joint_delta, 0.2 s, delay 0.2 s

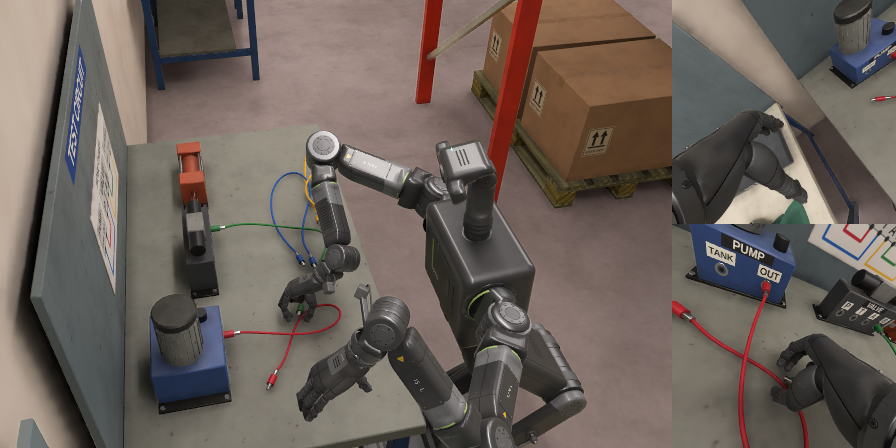R joints 111 36 -123 131 -137 75 -47, 432 -116 868, 10 19 -98, 93 -36 3, 31, tips 15 24 124, 24 70 126, 7 70 125, -10 40 66, -21 39 59. L joints 107 61 -51 98 84 -114 33, 434 352 1192, -12 0 -99, -99 0 12, 96, tips 15 12 123, 21 -106 124, 4 -106 125, -13 -107 122, -28 -104 102. Torso joints 247. Base. Camera 600 1041 2264, -17 -72 -67, -98 22 1

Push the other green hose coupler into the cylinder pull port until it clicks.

R506544484527479494488499t500501500i500500500m500500500r500500500l500501500 L500500500499500500499500
